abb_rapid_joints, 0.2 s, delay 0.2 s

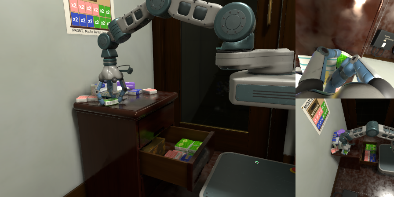R joints -53 50 61 60 0 58 -55, 671 154 580, 0 0 -100, 54 84 0, 58, tips 0 -27 158, -23 0 97, 0 50 158, 15 0 129. Torso joints 354. Base. Camera 45 853 793, 52 -83 -23, -85 -52 -4
MoveAbsJ [-52.6,50.2,61.3,60.1,0.0,58.5,-54.7], vmax, fine, tool0;
g_MoveTo 58.3;
Set_thumb [0.0,-27.4,157.9];
Set_index [-22.8,0.0,96.8];
Set_middle [0.0,49.9,158.0];
Set_ring [14.9,0.0,129.3];
Set_torso [354.1];
Set_base [0.0,0.0,0.0];

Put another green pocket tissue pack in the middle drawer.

MoveAbsJ [-55.5,51.2,54.9,63.8,0.0,61.3,-52.9], vmax, fine, tool0;
g_MoveTo 43.7;
Set_thumb [0.0,-26.5,158.0];
Set_index [-23.6,0.0,98.1];
Set_middle [0.0,46.9,157.6];
Set_ring [17.4,0.0,126.8];
